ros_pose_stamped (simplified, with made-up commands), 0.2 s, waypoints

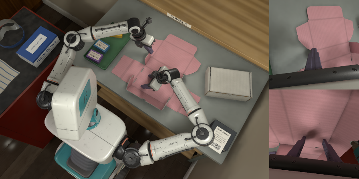R 441 -80 19, 1 48 -88, -100 2 0, 66. L 601 -7 56, 21 -31 -93, -7 -95 31, 0. Base. Camera -35 -298 1204, 31 20 -93, 53 -85 0
right_pose: {position: {x: 0.4406, y: -0.0798, z: 0.0188}, orientation: {x: -0.677, y: 0.693, z: 0.172, w: 0.178}}
right_gripper: {position: 0.0664}
left_pose: {position: {x: 0.6008, y: -0.0072, z: 0.0563}, orientation: {x: 0.981, y: -0.018, z: 0.108, w: 0.158}}
left_gripper: {position: 0.0000}
base: {forward: 0.0000, left: 0.0000, turn_left: 0.000}

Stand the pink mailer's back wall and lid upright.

right_pose: {position: {x: 0.4397, y: -0.0786, z: -0.0009}, orientation: {x: -0.678, y: 0.694, z: 0.167, w: 0.174}}
left_pose: {position: {x: 0.5860, y: -0.0072, z: 0.0640}, orientation: {x: 0.981, y: -0.019, z: 0.108, w: 0.158}}
left_gripper: {position: 0.0001}
base: {forward: 0.0000, left: -0.0001, turn_left: -0.001}
